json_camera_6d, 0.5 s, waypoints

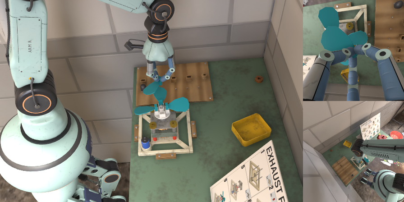R 21 -78 1129, 1 73 68, 60 -55 58, 4, tips 0 -5 145, 10 4 145, -14 6 146. Base. Camera 1035, -10 -64 -77
{"arm": {"position": [0.021, -0.078, 1.129], "rotation": [-0.797, -0.405, 0.449, 0.605, -0.546, 0.580], "gripper": 0.004, "thumb": [0.000, -0.005, 0.145], "index": [0.010, 0.004, 0.145], "middle": [-0.014, 0.006, 0.146]}, "base": [0.000, 0.000, 0.000]}

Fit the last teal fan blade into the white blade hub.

{"arm": {"position": [0.028, -0.010, 1.092], "rotation": [-0.993, 0.066, 0.096, 0.030, -0.654, 0.756], "gripper": 0.005, "thumb": [0.000, 0.009, 0.136], "index": [-0.012, -0.005, 0.130], "middle": [0.010, -0.006, 0.130]}, "base": [0.000, 0.000, -0.001]}
